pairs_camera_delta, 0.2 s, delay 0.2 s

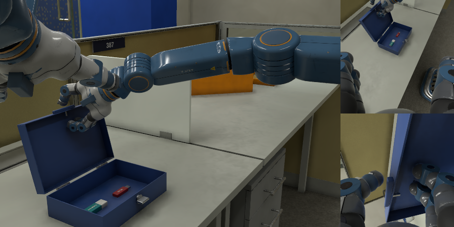R -251 -6 991, -82 40 41, 48 87 9, 38, tips 0 -31 116, 15 30 117, -15 30 117. L -149 -42 491, 4 28 96, 100 0 -4, 115, tips 0 72 116, 15 -71 117, -15 -71 117. Camera 491, 0 -96 -29

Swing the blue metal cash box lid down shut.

R: position x=+18 y=+4 z=-11 rotation rx=+0.1 ry=+0.0 rz=+0.2 grip=+1 thumb thumb_x=+0 thumb_y=+0 thumb_z=+0 index index_x=+0 index_y=+0 index_z=+0 middle middle_x=+0 middle_y=+0 middle_z=+0 | L: position x=+0 y=+0 z=+0
